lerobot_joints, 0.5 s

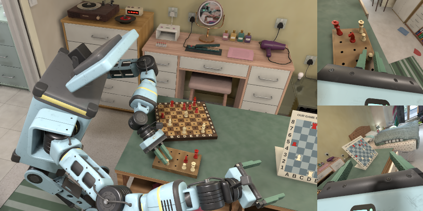R joints 100 46 -37 54 -81 38 -32, 787 -453 1168, 93 35 -8, 34 -93 -15, 110. L joints 131 -5 -107 101 -141 55 92, 485 -208 976, 62 -55 -57, -66 -75 0, 21. Torso joints 397. Base. Camera 431 -981 1848, 1 80 -60, 100 0 2
{"right_j1.pos": 100.4, "right_j2.pos": 45.7, "right_j3.pos": -36.8, "right_j4.pos": 54.3, "right_j5.pos": -81.5, "right_j6.pos": 37.6, "right_j7.pos": -31.7, "right_grip.pos": 100, "left_j1.pos": 130.8, "left_j2.pos": -4.8, "left_j3.pos": -107.4, "left_j4.pos": 101.0, "left_j5.pos": -141.4, "left_j6.pos": 54.8, "left_j7.pos": 92.2, "left_grip.pos": 19, "t1.pos": 397.0, "forward.pos": 0.0, "left.pos": 0.0, "turn_left.pos": 0.0}

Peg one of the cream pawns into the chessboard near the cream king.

{"right_j1.pos": 100.4, "right_j2.pos": 45.7, "right_j3.pos": -36.7, "right_j4.pos": 54.3, "right_j5.pos": -81.4, "right_j6.pos": 37.6, "right_j7.pos": -31.7, "right_grip.pos": 100, "left_j1.pos": 130.7, "left_j2.pos": -4.8, "left_j3.pos": -107.4, "left_j4.pos": 101.0, "left_j5.pos": -141.5, "left_j6.pos": 54.8, "left_j7.pos": 92.2, "left_grip.pos": 0, "t1.pos": 397.0, "forward.pos": 0.0, "left.pos": 0.0, "turn_left.pos": 0.0}
